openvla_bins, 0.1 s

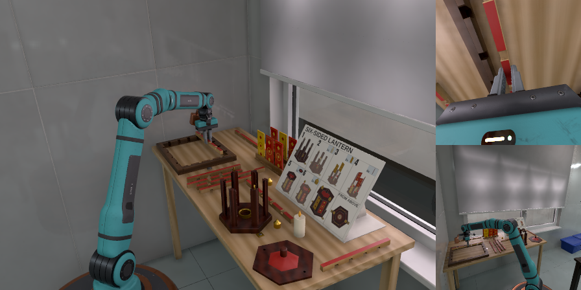R -51 -21 2016, 8 92 38, -91 22 -36, 13. Base. Camera 833, -6 -92 -40

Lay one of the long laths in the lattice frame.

128 130 129 128 128 128 0 128 128 128
